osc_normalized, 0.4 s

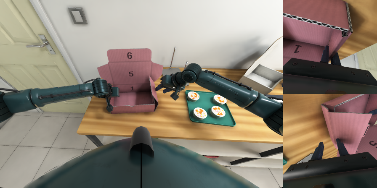R 524 -112 95, 36 41 -84, -6 90 42, 42. L 527 173 46, 54 3 -84, -6 100 0, 9. Base. Head 0 49. Camera 105 -1 535, 66 0 -75, 0 -100 0

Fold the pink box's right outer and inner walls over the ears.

[0.106, 0.289, -0.054, -0.233, -0.206, -0.076, -0.03, 0.000, 0.000, 0.000, 0.000, 0.000, 0.000, 0.99, 0.000, 0.000, 0.000, 0.000, 0.000]
